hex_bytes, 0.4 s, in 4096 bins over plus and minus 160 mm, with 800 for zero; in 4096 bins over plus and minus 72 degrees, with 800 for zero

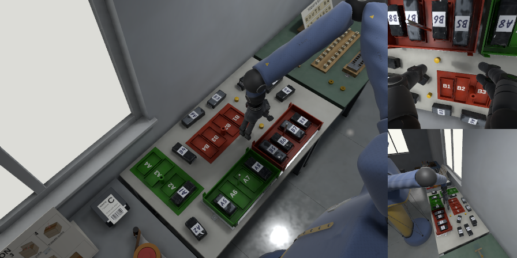R 215 1267 819, 12 99 11, -68 16 -71, 117, tips 0 -70 177, 15 69 178, -15 70 178. Base. Camera 1402, -5 84 54, 100 6 0

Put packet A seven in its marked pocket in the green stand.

46F43B8A97B58038123AD800800800800800800800800800800800800
